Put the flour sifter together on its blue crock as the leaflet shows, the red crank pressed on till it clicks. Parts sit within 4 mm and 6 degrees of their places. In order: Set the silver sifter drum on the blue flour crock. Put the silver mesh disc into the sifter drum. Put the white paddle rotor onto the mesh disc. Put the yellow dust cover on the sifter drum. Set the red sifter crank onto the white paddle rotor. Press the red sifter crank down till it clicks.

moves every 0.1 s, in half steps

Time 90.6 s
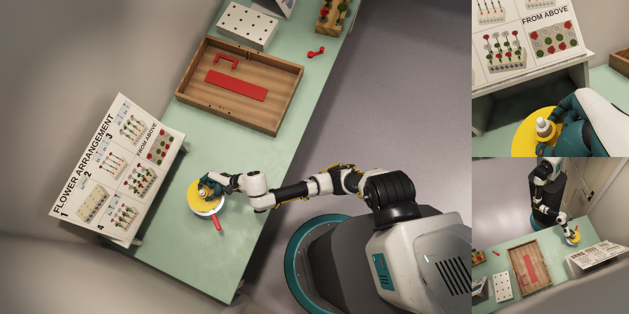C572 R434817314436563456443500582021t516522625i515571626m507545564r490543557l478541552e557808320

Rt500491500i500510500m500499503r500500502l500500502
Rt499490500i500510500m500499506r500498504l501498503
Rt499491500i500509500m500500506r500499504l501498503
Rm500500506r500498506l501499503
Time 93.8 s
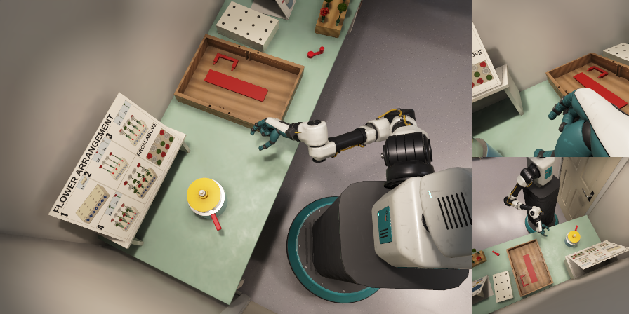C572 R487804362429562467458500591032t515515625i515579625m507544574r490540566l478539560e606796363

B486457443
B485455440
B485455439
B485455439
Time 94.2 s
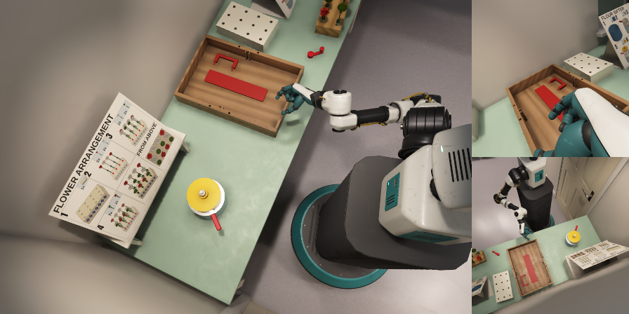C572 R511804396425562479474500597032t515515625i515579625m507544574r490540566l478539560e628796376

B485454439
B485455440
B486456442
B487459445
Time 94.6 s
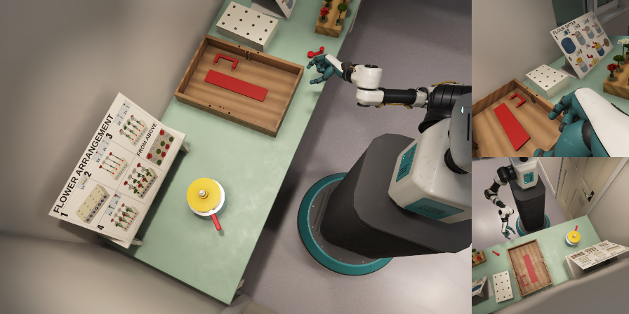C572 R540804424422562492491500600032t515515625i515579625m507544574r490540566l478539560e652796384

B488461448
B488464452
B489467455
B491471461
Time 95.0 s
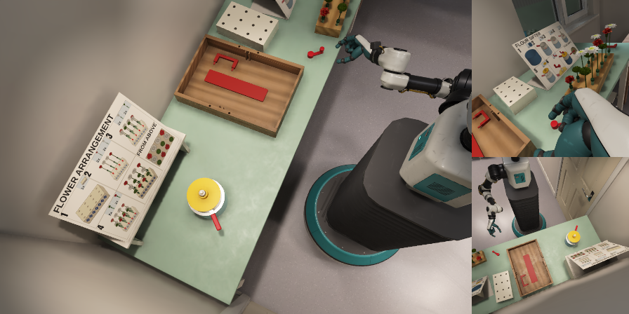C572 R567804443422562503504500600032t515515625i515579625m507544574r490540566l478539560e673797388

B492474466
B494479472
B495483478
B497488485
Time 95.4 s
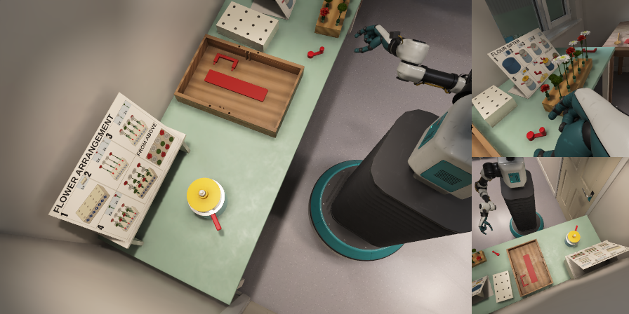C572 R583804452422562509512500599032t515515625i515579625m507544574r490540566l478539560e686797389

B498493491
hold
hold
hold
